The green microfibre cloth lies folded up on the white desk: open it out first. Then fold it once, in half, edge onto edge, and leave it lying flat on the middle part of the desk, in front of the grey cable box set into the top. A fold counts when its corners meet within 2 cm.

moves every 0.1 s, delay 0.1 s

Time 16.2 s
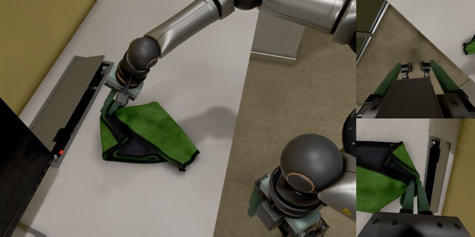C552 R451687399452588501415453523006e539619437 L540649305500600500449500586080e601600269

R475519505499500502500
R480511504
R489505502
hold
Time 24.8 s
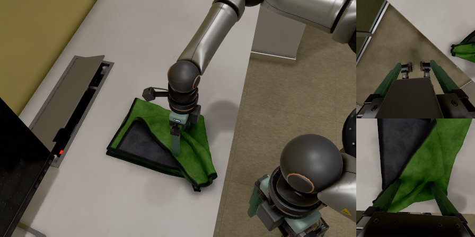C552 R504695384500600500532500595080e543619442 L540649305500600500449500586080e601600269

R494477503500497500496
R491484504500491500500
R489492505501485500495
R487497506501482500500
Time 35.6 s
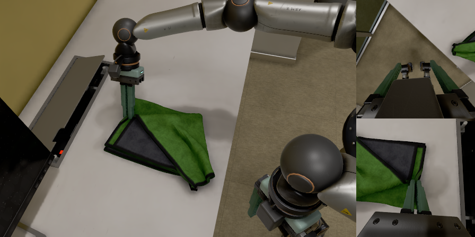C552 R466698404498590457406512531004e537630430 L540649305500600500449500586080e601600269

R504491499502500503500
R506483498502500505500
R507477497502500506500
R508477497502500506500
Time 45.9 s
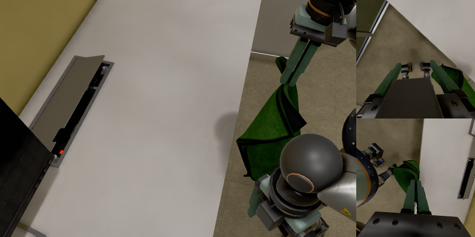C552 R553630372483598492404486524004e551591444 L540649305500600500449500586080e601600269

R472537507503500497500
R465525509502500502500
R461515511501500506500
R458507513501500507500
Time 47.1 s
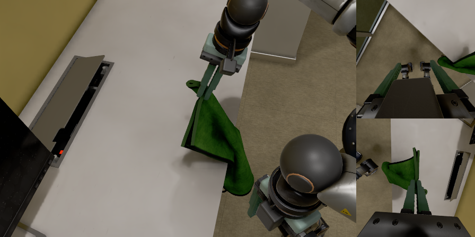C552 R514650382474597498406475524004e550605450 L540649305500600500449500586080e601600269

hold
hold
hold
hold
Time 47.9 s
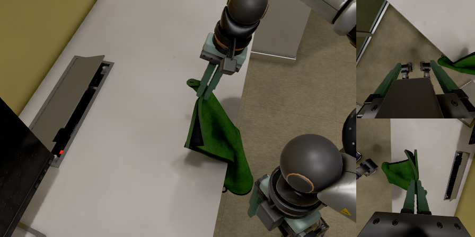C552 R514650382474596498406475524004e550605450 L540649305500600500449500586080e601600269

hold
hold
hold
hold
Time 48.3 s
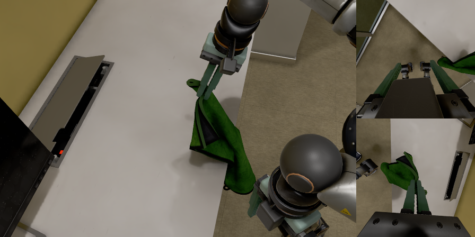C552 R514650382474596498406475524004e550605450 L540649305500600500449500586080e601600269

hold
hold
hold
hold
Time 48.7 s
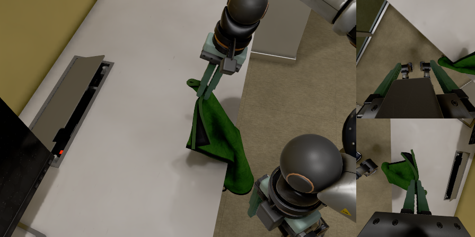C552 R514650382474596498406475524004e550605450 L540649305500600500449500586080e601600269

hold
hold
hold
hold
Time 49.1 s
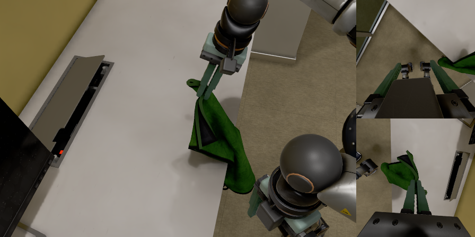C552 R514650382474596498406475524004e550605450 L540649305500600500449500586080e601600269

hold
hold
hold
hold
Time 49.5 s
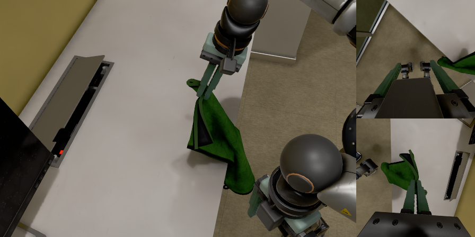C552 R514650382474596498406475524004e550605450 L540649305500600500449500586080e601600269

R499501500
R492505503501500501500
R484510506501500502500
R477515508501500503500
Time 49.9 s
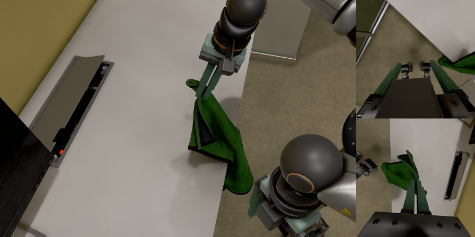C552 R513650382473596499406474524004e550605450 L540649305500600500449500586080e601600269

R473517509502500505500
R471518509502501505500
R470519510502501505500
R470519510502500505500
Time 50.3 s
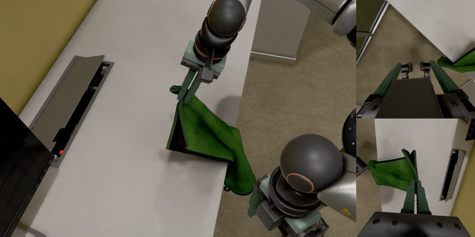C552 R502658386469595501408469524004e549608450 L540649305500600500449500586080e601600269

R472518510502500504500
R477515508502500504500
R483510506
R491505503
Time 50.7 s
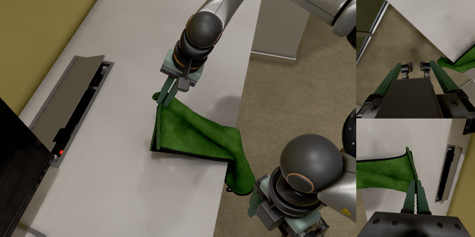C552 R489666390463593504410463523004e548610449 L540649305500600500449500586080e601600269

R497502501500500501500
hold
hold
hold
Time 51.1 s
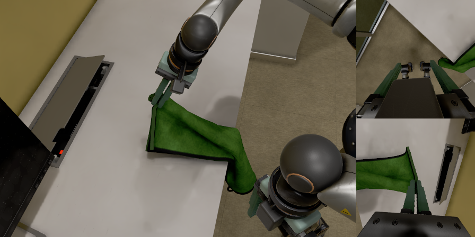C552 R488667390462593504410463523004e548610449 L540649305500600500449500586080e601600269

R500499500
hold
hold
hold
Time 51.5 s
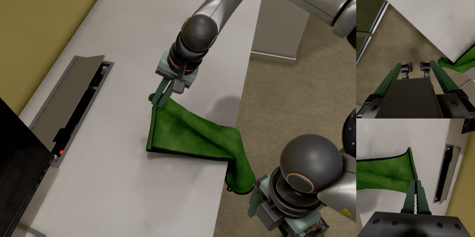C552 R488667390462593504410463523004e548610449 L540649305500600500449500586080e601600269

hold
hold
hold
hold
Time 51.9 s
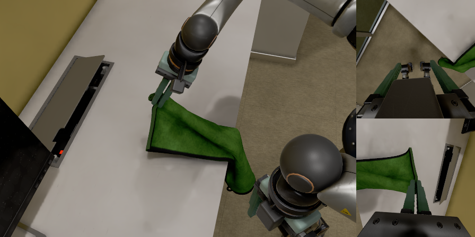C552 R488667390462593504410463523004e548610449 L540649305500600500449500586080e601600269

hold
hold
hold
hold
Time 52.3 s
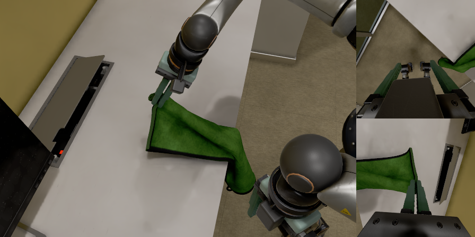C552 R488667390462593504410463523004e548610449 L540649305500600500449500586080e601600269

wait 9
R491502502
R481505505
R470509509501500500500e492497490
R463511511e490495486
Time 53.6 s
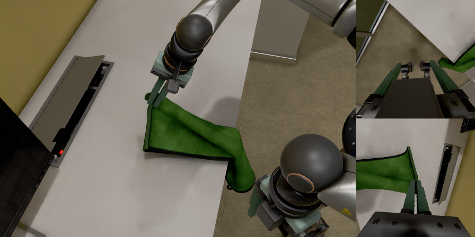C552 R482669392463593504410463523004e546610446 L540649305500600500449500586080e601600269

R460512512501500501500
R461513512501500502500
R461518512500500503500
R461524512499500505500
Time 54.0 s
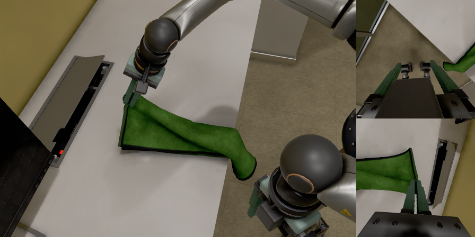C552 R468673396463593505410463522004e542609440 L540649305500600500449500586080e601600269

R464531512498500508500
R466534511498499509500
R470532510498499509500
R474527508498499507500
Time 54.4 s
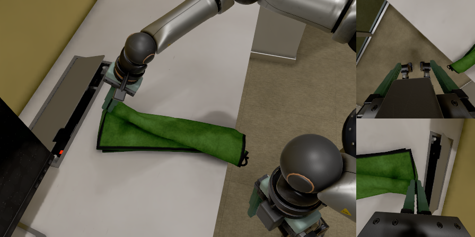C552 R452686401455589503413455523004e538615434 L540649305500600500449500586080e601600269

R478519507499500504500
R482512504
R490506502
hold
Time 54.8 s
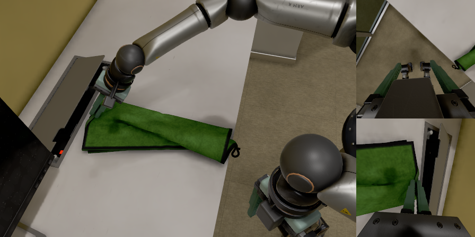C552 R441695404450586501416451523004e535621427 L540649305500600500449500586080e601600269

hold
hold
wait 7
R501500508500503500500
R504500517500506500500
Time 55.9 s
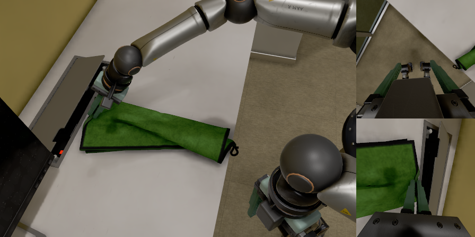C552 R441695404450586501416451523004e535621427 L540649305500600500449500586080e601600269

R506500523500508500500
R507500525500509500500
R507500527500510500500
R507500526500510500500
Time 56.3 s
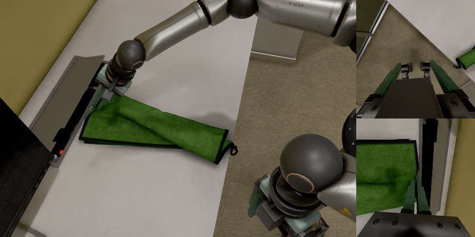C552 R444695414450586508420451534004e537620433 L540649305500600500449500586080e601600269

R506500522500509500500
R505500518500507500500
R503500510
R501500504
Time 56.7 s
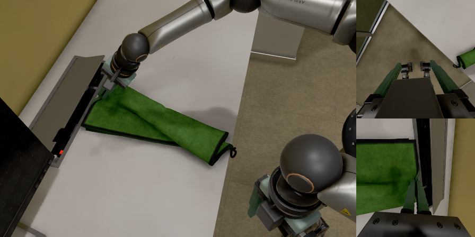C552 R446695423451586513424451543004e539620437 L540649305500600500449500586080e601600269

hold
hold
R499499500500500500512
R499498500500500500526
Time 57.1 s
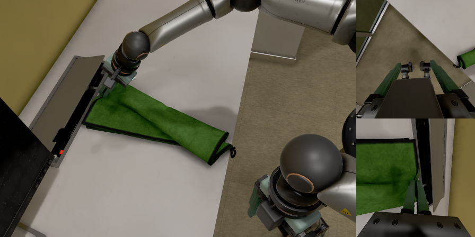C552 R446695423452586513424451543004e539620437 L540649305500600500449500586080e601600269

R499498500
R499497500
R498497500
R497496500
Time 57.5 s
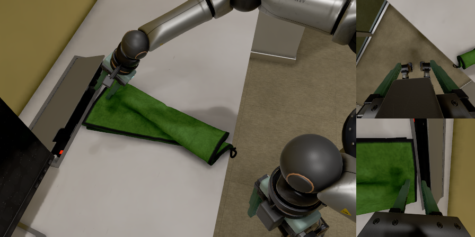C552 R445694423451586513424451543030e539620436 L540649305500600500449500586080e601600269

R497489501499501500500
R499482501499502498500
R508483498497505494500
R517489493494509490500
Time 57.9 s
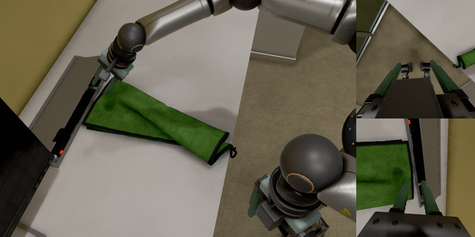C552 R445688423454588513424453545030e539618436 L540649305500600500449500586080e601600269

R524492492493511487500
R525492491493511487500e499491497
R526492491493510487500
R526493491493510486500
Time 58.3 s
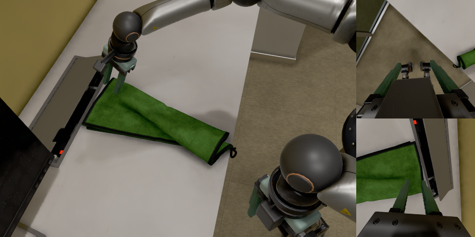C552 R455685420472595510426472561030e539615435 L540649305500600500449500586080e601600269

R526494491493511486500
R525495491493511487500
R526495491494512489500
R527496491495513491500
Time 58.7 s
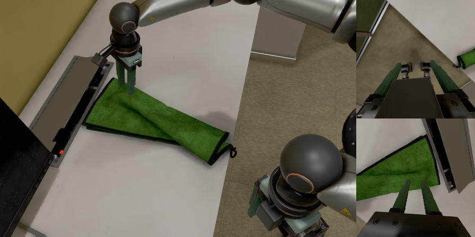C552 R466682417492600503433492574030e538614435 L540649305500600500449500586080e601600269

R527498491497515494500
R529499491498517497503
R529500490499517499500
R529501490500518500500
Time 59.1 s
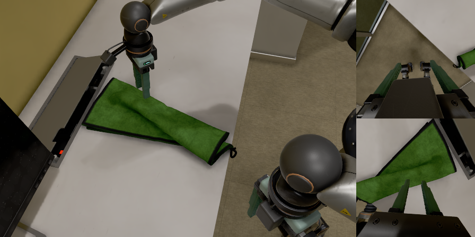C552 R478681413500600500452500588033e542613441 L540649305500600500449500586080e601600269

R529502490500519500500
R530502490499519500500
R530502490499518499500
R529502489500518499503
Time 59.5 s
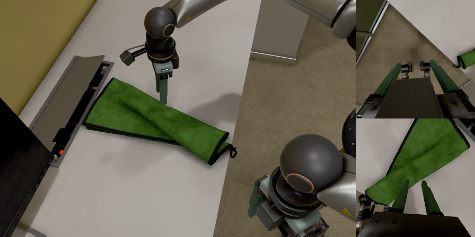C552 R493682408499600500480500598033e550615451 L540649305500600500449500586080e601600269

R529502489500519500500
R530502490499519500500
R530503490499518499500
R529503490499518499500
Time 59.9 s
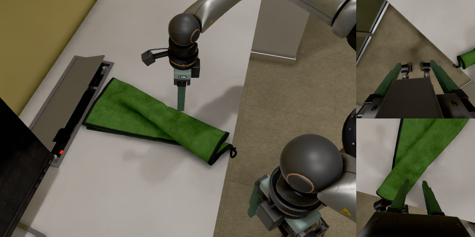C552 R506683404499600500507500600036e554617456 L540649305500600500449500586080e601600269

R529503490500519499500
R530502490500519499503
R530503489499518499500
R528503490499517500503
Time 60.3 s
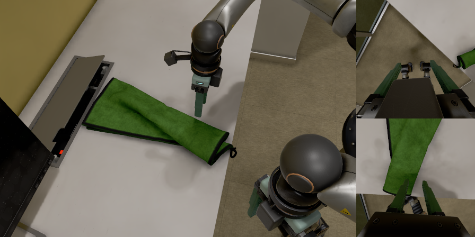C552 R517684400499600501531500595039e557618458 L540649305500600500449500586080e601600269

R521502493500513500500
R513501495500508499500
R506501498500504499500
hold
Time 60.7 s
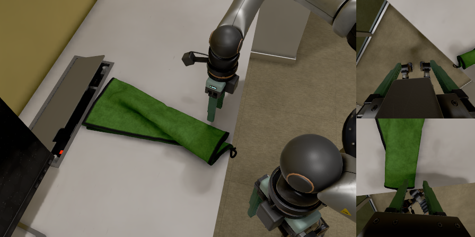C552 R525684397499600500546500589040e559619460 L540649305500600500449500586080e601600269

R501500500
hold
R500502500500500500497
R499511500
R499521500500500500497
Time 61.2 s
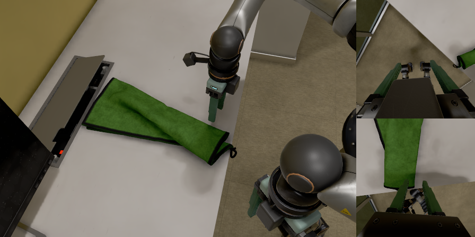C552 R525686397500600500547500588037e559619460 L540649305500600500449500586080e601600269

R500527499
R500527499499500500500
R500524500
R500519500e496499497
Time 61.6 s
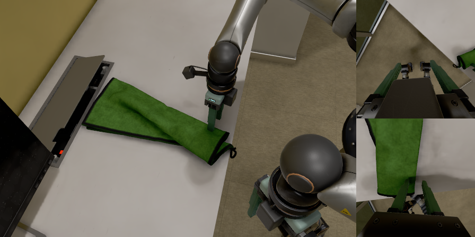C552 R525696397500600500547500588034e557620459 L540649305500600500449500586080e601600269

R500511500e496498497
hold
hold
hold
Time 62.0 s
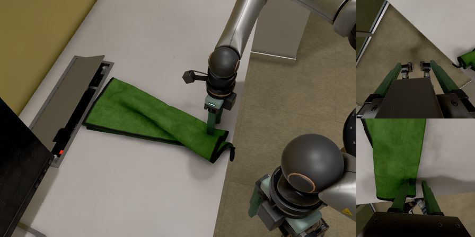C552 R525699397499600499547501588034e557619458 L540649305500600500449500586080e601600269

R501504501501500499500
hold
hold
hold
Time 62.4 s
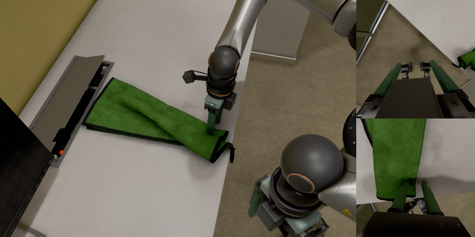C552 R525699397499600499547501588034e557619458 L540649305500600500449500586080e601600269

hold
hold
hold
hold
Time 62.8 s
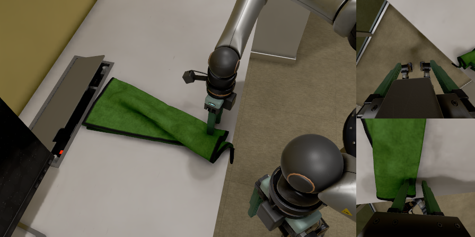C552 R525699397499600499547501588034e557619458 L540649305500600500449500586080e601600269

hold
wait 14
R500502501
R500500501501500499490
R500500500
